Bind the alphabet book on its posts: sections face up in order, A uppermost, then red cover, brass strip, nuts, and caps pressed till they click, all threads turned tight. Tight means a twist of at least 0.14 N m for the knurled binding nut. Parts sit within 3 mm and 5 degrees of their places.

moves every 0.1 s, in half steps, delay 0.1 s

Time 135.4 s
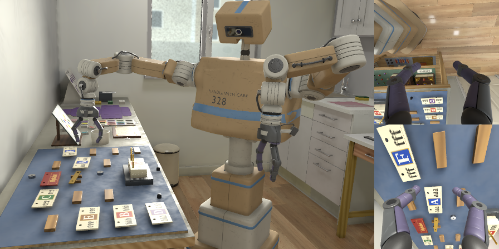C513 R391608626499600496600501510068t500457646i500542646e428525666 L562592503500600500523500403068t500543646i500458647e613505508

R411522542506474501500e487508421
R422520538504478500500
R440512530504482502500
R460506517503488504500e500534426
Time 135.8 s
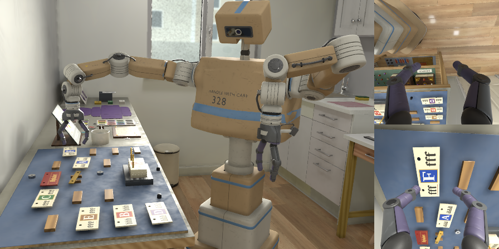C513 R375613634501600499597499525068t500457646i500542646e425528649 L562592502500600500522500403068t500543646i500458647e613505508

R483500507e503528454
R497498501501498503500e502514479
Re500504491
hold
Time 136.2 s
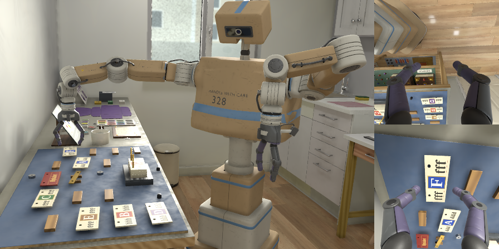C513 R372613635500600500596500528068t500457646i500542646e425531644 L562592503500600500523500403068t500543646i500458647e613505508

hold
R504504502
R501514503
R501530503
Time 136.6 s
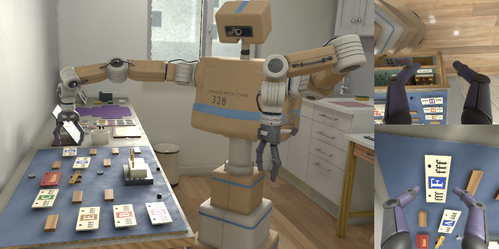C513 R371615635500600500596500528068t500457646i500542646e426533643 L562592503500600500523500403068t500543646i500458647e613505508

R501538503
R501532503
R502520501t500506500i500494500
R504510500t500502500i500498500
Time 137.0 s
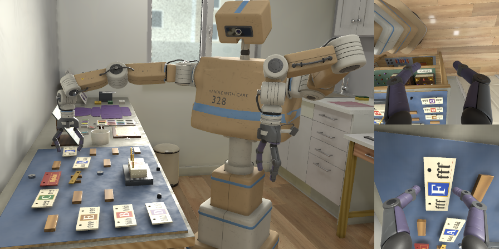C513 R371622635500600500596500528066t500458646i500541646e426538641 L562592503500600500523500403068t500543646i500458647e613505508

Rt500505500i500492500
R504498502t500507499i500489499
Rt500508499i500489499
Rt500501500i500499500
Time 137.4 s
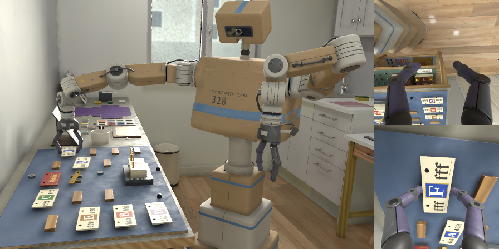C513 R370623635500600500596500528054t500463646i500534646e426539641 L562592503500600500523500403068t500543646i500458647e613505508

Rt500503500i500495500
Rt500507499i500490498
hold
Rt500508499i500489498
hold
R508494502
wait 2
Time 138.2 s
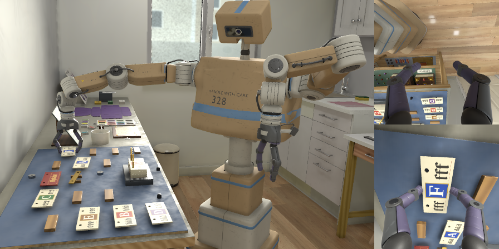C513 R371623636500600500596500528053t500464646i500534646e426538641 L562592502500600500523500403068t500543646i500458647e613505508

hold
R506480501
R510464498
R532454485
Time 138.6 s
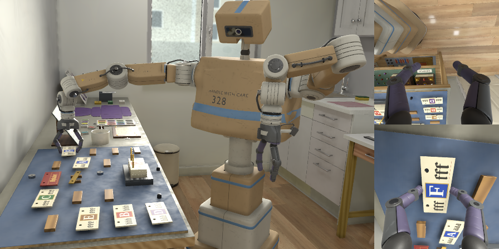C513 R371621636500600500596500528053t500464646i500534646e426536642 L562592502500600500523500403068t500543646i500458647e613505508

R559450469
R577454456501500498500
R586464447
R591470441501502498500
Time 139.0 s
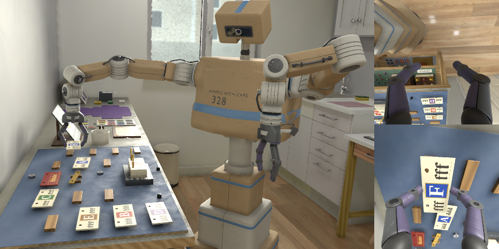C513 R382612628500600500596500528053t500464646i500534646e426528657 L562592503500600500523500403068t500543646i500458647e613505508

R591472441500502500500e504480513
R592474444e503476499
R595474443499502497500e502472483
R595472443e501474471
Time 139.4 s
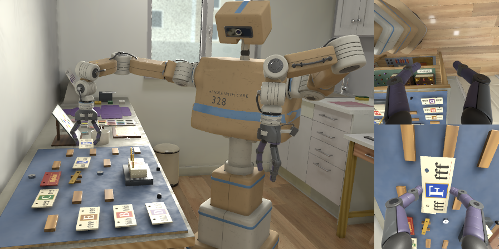C513 R400607615498600500596502527053t500464646i500534646e427523659 L562592502500600500523500403068t500543646i500458647e613505508

R595474443500502496500e502470461
R592474444e503468454
R593474442502502496500e504468448
R595474443501502498500e508464441
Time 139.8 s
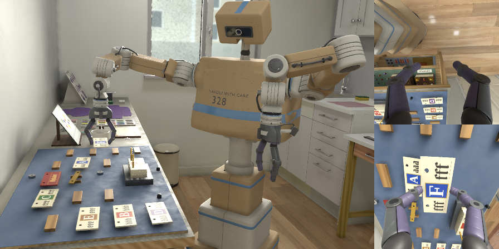C513 R418602603499600500597501526053t500464646i500534646e427517652 L562592502500600500523500403068t500543646i500458647e613505508

R595474443499502497500e513460435
R592474444499502497500e517464432
R593476442e520470427
R593480442502502496500
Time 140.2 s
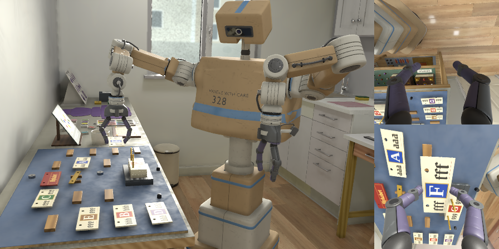C513 R437597590498600500597502525053t500464646i500534646e430509639 L562593503500600500523500403068t500543646i500458647e613505508

R590486443
R589494445499502497500
R586500447
R565504461
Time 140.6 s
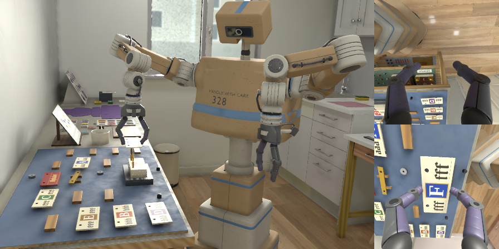C513 R455595578499600501597501523053t500464646i500534646e436507622 L562593502500600500523500403068t500543646i500458647e613505508

R542504475
R519502489
hold
R501498503
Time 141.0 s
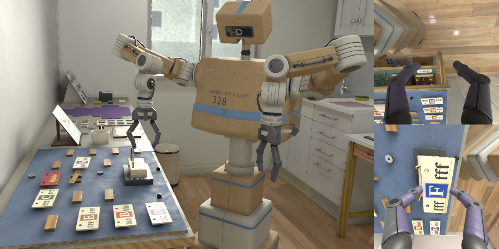C513 R462596573500600500597500523053t500464646i500534646e438507617 L562593502500600500523500403068t500543646i500458647e613505508

hold
R501496503500502500500
hold
hold
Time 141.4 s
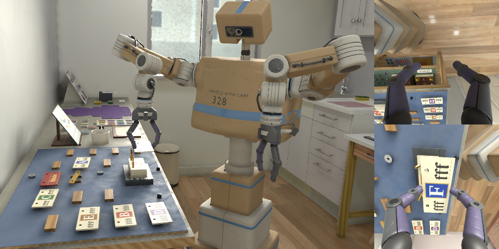C513 R462596573500600500597500523053t500464646i500534646e438507617 L562592502500600500523500403068t500543646i500458647e613505508

hold
hold
R502498501
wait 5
R498498504
R496498503
hold
hold
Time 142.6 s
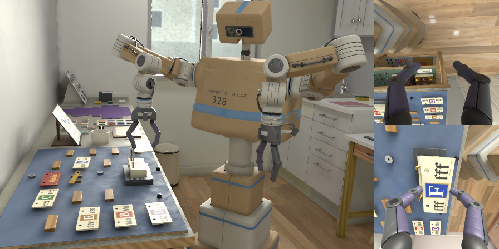C513 R462596573500600500597500522053t500464646i500534646e438507618 L562592502500600500523500403068t500543646i500458647e613505508

hold
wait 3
R489502499e501500498
R479508498500498500500e500502500
R475514496
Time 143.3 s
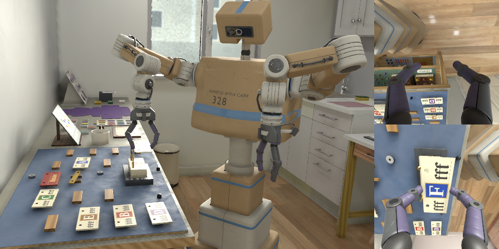C513 R459597573500600501597500523053t500464646i500534646e438507618 L562593502500600500523500403068t500543646i500458647e613505508

R477518497
R485518499
R496514500
hold
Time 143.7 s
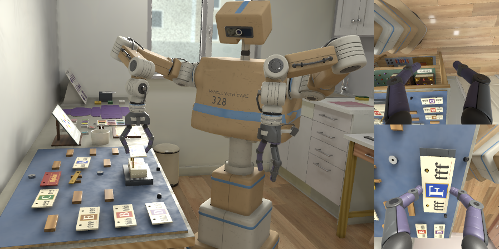C513 R456601572500600501597500523053t500464646i500534646e437510618 L562592502500600500523500403068t500543646i500458647e613505508

hold
R503498504
R501498503
R501500503
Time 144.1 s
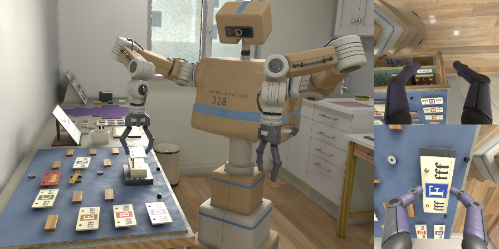C513 R456601572500600500597500523053t500464646i500534646e437510618 L562592502500600500523500403068t500543646i500458647e613505508

R502508501
R502518501
R501532503
R501540503
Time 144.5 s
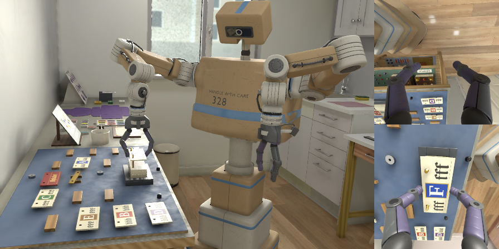C513 R456606572500600501597500523053t500464646i500534646e437513616 L562592502500600500523500403068t500543646i500458647e613505508

R501534503
R501524503t500506499i500492499
R501512503t500502500i500497500
Rt500499500i500501500
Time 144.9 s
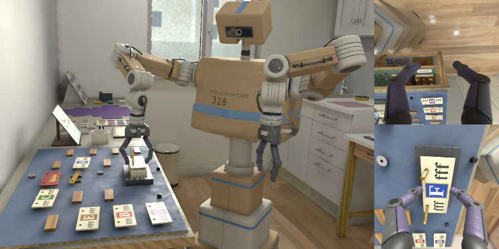C513 R456612572500600501597500523054t500464646i500534647e436517615 L562592502500600500523500403068t500543646i500458647e613505508

Rt500497500i500503500
R502498501t500495500i500505500
Rt500494500i500507500
Rt500496500i500505500
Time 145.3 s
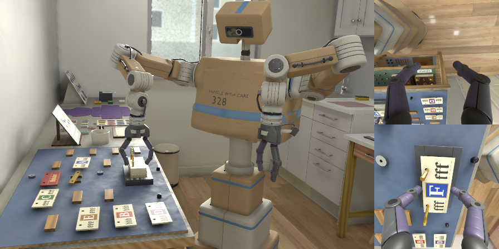C513 R456612572500600500597500523064t500459646i500539647e436517615 L562592502500600500523500403068t500543646i500458647e613505508

hold
R501494503
R501480503
R501462503
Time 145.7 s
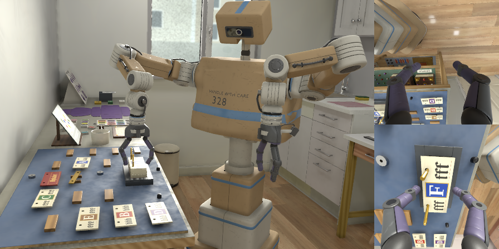C513 R456611572500600500597500523068t500457646i500542647e436516616 L562593502500600500523500403068t500543646i500458647e613505508

R501432503
R501412503e511448514
R503422504e512454511
R502446501e511470505
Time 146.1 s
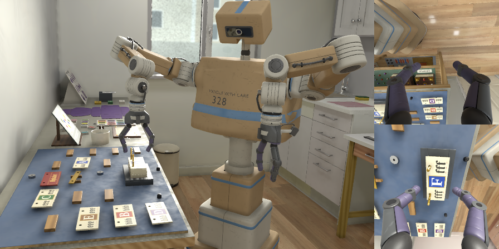C513 R456595572500600500597500523068t500457646i500542647e437507619 L562592502500600500523500403068t500543646i500458647e613505508

R502474501
hold
hold
R501498503
B500501496
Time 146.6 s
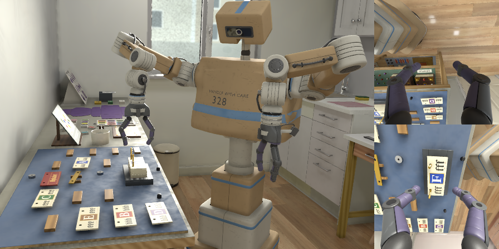C513 R456592572500600500597500523068t500457646i500542647e438505620 L562593502500600500523500403068t500543646i500458647e613505508

B501503489
B501506481
B502509473
B502511465
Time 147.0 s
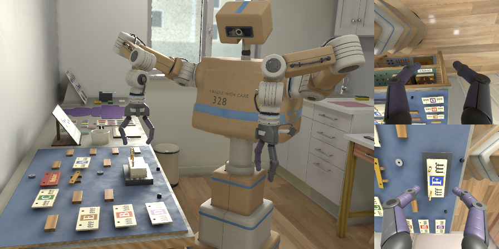C513 R455593575500600500598500519068t500457646i500542647e440505625 L558592501500600500519500402068t500543646i500458647e609505504

B503513458
B503515451
B504518443
B504519438
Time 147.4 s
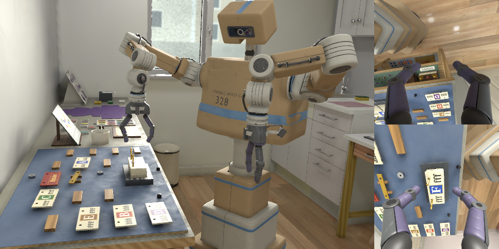C513 R455593585500600500600500507068t500457646i500542647e447505637 L548592498500600500506500400068t500543646i500458647e597505494

B505521431
B505522429
B506524422
B506525419
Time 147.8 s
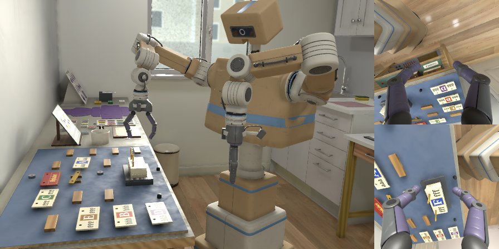C513 R457593600500600500599500486068t500457646i500542647e460505654 L530592497500600500485500401068t500543646i500458647e576505482

B506525419
B507526415
B507526414
B507526414
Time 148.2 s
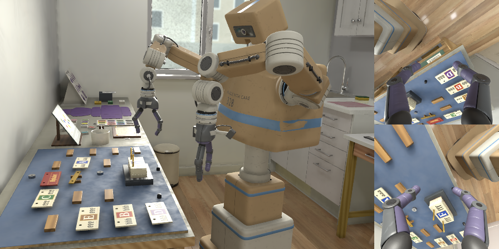C513 R463592618500600500593500463068t500457646i500542647e479505669 L509592499500600500462500408068t500543646i500458647e550505474

B506526414
B506526416
B506525417
B506524422
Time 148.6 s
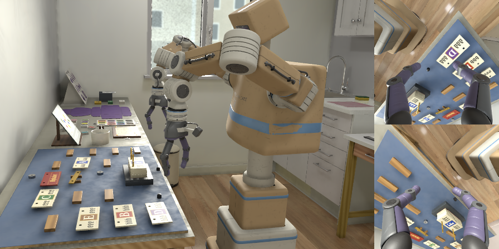C513 R474592634500600500581500441068t500457646i500542647e501505679 L489592507500600500440500420068t500543646i500458647e523505473

B506524423
B506522428
B505520434
B504519438
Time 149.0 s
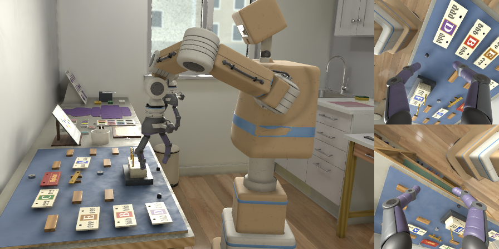C513 R486592645500600500566500425068t500457646i500542647e523505683 L473593518500600500424500435068t500543646i500458647e499505477

B503517446
B503515451
B503513458
B503510466
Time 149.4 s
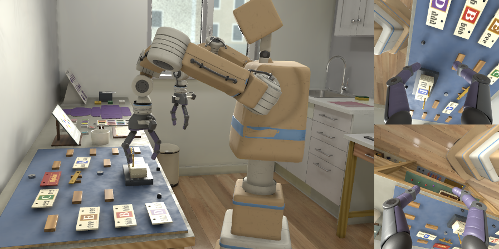C513 R496592651500600500553500415068t500457646i500542647e537505683 L464592528500600500415500448068t500543646i500458647e484505483

B502508475
B501506483
B500503490
hold
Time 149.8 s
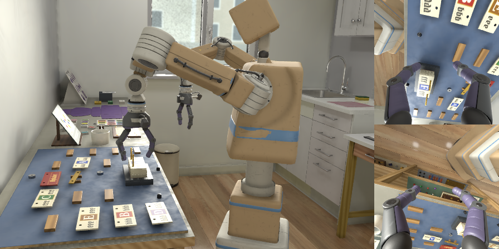C513 R501593653500600500547500412068t500457646i500542647e543505683 L460593533500600500411500454068t500543646i500458647e478505485

hold
hold
hold
hold
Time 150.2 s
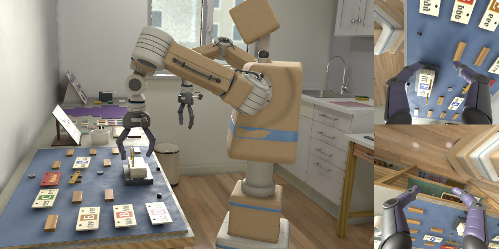C513 R501593654500600500547500412068t500457646i500542647e543505683 L460592533500600500411500454068t500543646i500458647e479505485

L497502487500502500500
L490508472500504500500
L476518447500508500500
L467526429500512500500
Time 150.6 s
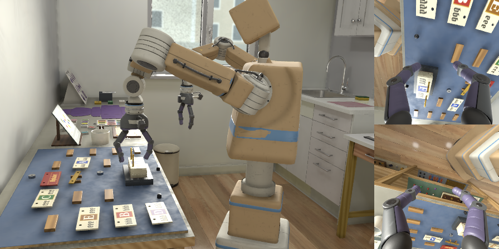C513 R501593654500600500547500412068t500457646i500542647e543505683 L457595528500600500410500457068t500543646i500458647e479506481

L461532415500512500500
L460534412499512502500
L459534409499514502500
L458532411499514502500e507518470
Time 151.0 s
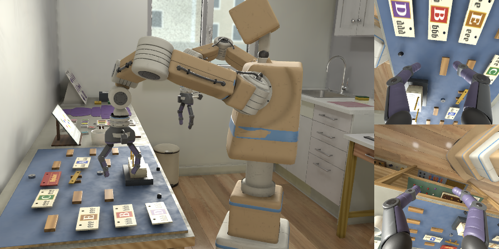C513 R501592653500600500547500412068t500457646i500542647e543505683 L448602510500600500406500465068t500543646i500458647e480512471

L457532413499514502500e505524473
L459532414499514502500e501534476
L460532416499514502500e498540481
L462530420499514502500e497536489
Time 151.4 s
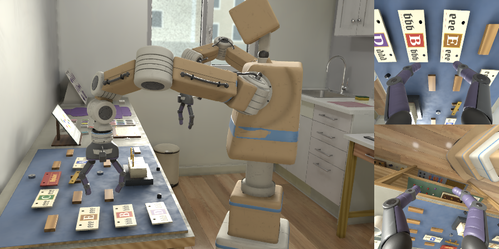C513 R501592653500600500547500412068t500457646i500542647e543505683 L439610491500600500403500475068t500543646i500458647e481518465

L474522442499510502500e495528497
L484510465499506502500e495512504
L493502483e496504507
Le496502507
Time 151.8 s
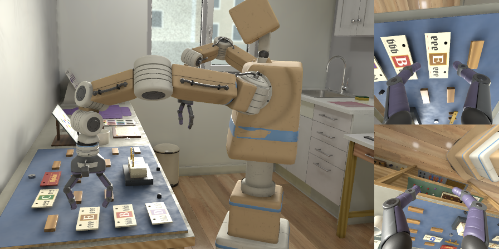C513 R501593653501600500547500412068t500457646i500542647e543505683 L434614482500600500402500480068t500543646i500458647e481522464

hold
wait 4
L504496502
hold
hold
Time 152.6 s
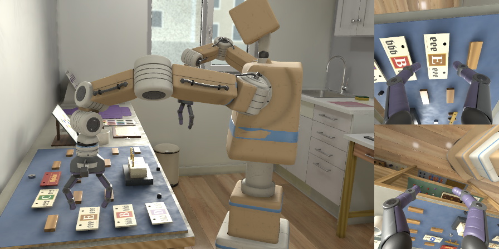C513 R501592653500600500547500412068t500457646i500542647e543505683 L434613482500600500402500480068t500543646i500458647e481522464

L503506504500502500500
L502518505
L499530506500502500500e489532508
L499538506
L501534503
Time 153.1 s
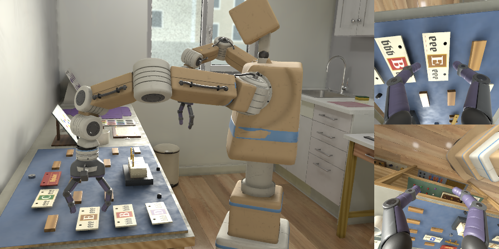C513 R501592653500600500547500412068t500457646i500542647e543505683 L433619483500600500402500481068t500543646i500458647e479527465

L504522502t500494500i500506500
L504510500t500499500i500502500
Lt500495499i500508499
Lt500495500i500505500
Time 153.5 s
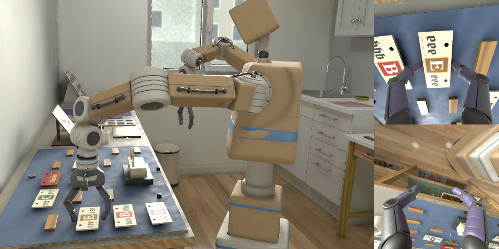C513 R501592653500600500547500412068t500457646i500542647e543505683 L433624483500600500402500481062t500540646i500461647e479529465

L502496501i500505500
Lt500500501i500500501
Lt500498499i500506499
Lt500494499i500511498
hold
L502494501t500492499i500510499
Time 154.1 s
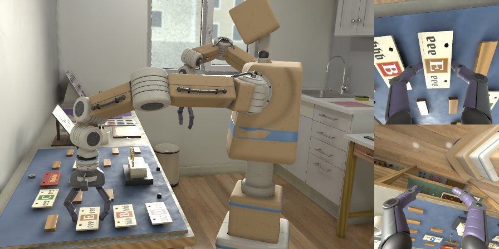C513 R501592653500600500547500412068t500457646i500542647e543505683 L433624483500600500402500481054t500537646i500466646e479529465

L504480502
L505464507i500510499
L515450532i500511498
L522442566
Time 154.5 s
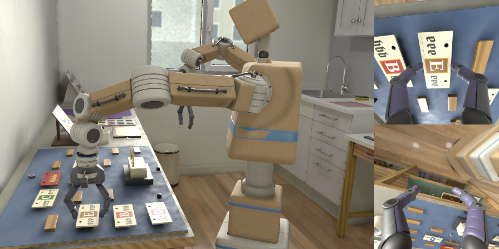C513 R501592653500600500547500412068t500457646i500542647e543505683 L434619484500600500402500481053t500536646i500466647e480525465

L528448589
L533456602
L535462603501498498500e483474550
L535462603e484470557
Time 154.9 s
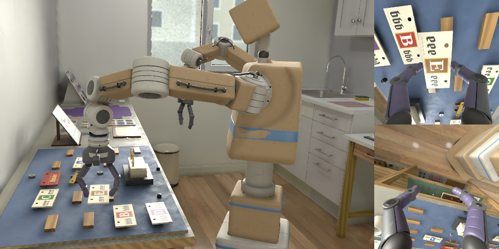C513 R501592653501600500547500412068t500457646i500542647e543505683 L439609503499600500402499481053t500536646i500466647e478520471

L535460603e486464567
L535462603e488466572
L535462603500498500500e490470576
L534462605e495470580
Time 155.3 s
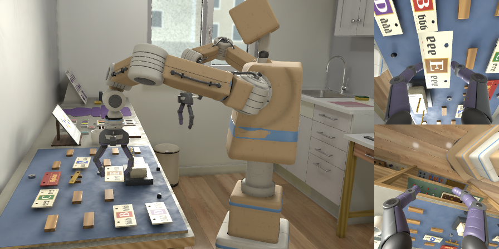C513 R501592654500600500547500412068t500457646i500542647e543505683 L446602525500600500402500480053t500536646i500466647e476513485

L535466606e500470588
L534470605e503480587
L535478608503498499500e504490592
L535486608
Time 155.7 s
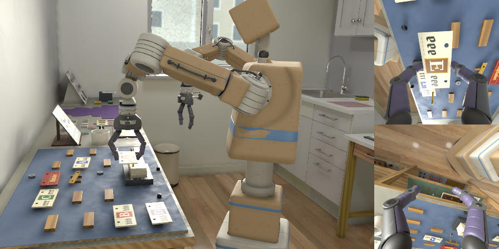C513 R501593654500600500547500412068t500457646i500542647e543505683 L453595547500600500402500479053t500536646i500466647e476508503

L535496606
L534502601500498500500
L525504574
L516504547
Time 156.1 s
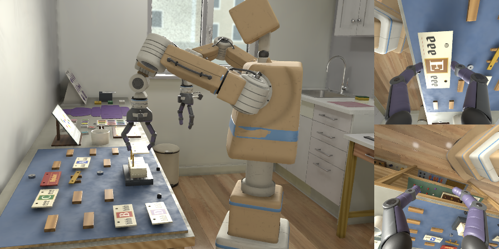C513 R501593654500600500547500412068t500457646i500542647e543505683 L460595569500600499402500478053t500536646i500466647e480509522

L508502520
hold
hold
L502496496
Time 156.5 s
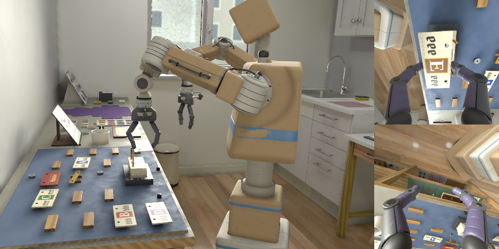C513 R501593654500600500547500412068t500457646i500542647e543505683 L462596573500600500403500478053t500536646i500466647e480510524

hold
hold
L501498494
hold
L501498494
